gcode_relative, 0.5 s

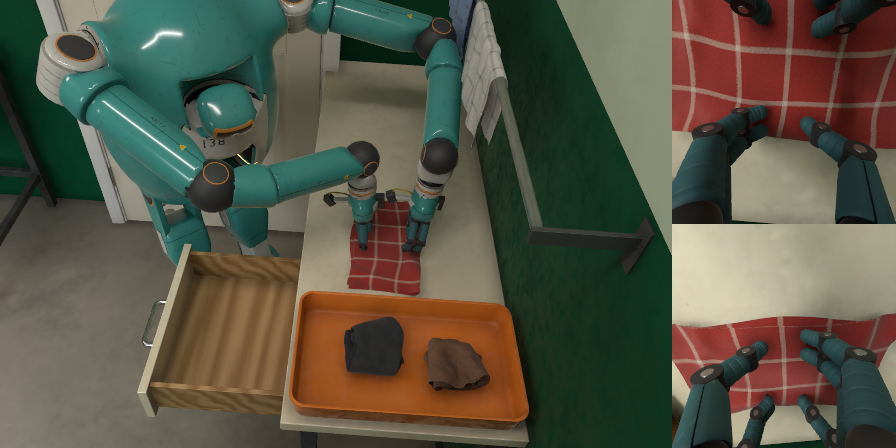R 385 176 798, 3 11 -99, -74 67 5, 35, tips 0 -26 145, 12 26 147, -12 26 146. L 456 252 801, -4 -12 -99, -74 68 -5, 36, tips 0 27 146, 12 -26 147, -12 -25 146. Base. Camera 1002 -461 1760, -51 46 -72, 63 78 4

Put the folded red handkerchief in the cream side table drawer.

T1 G91 G1 X-0.3 Y0.2 Z-2.1 A0.0 B0.0 C0.0 S37.4
T1 M100 (thumb) 0.0 -1.4 0.8
T2 G91 G1 X-0.3 Y-0.2 Z-1.7 A0.0 B0.0 C0.0 S36.0
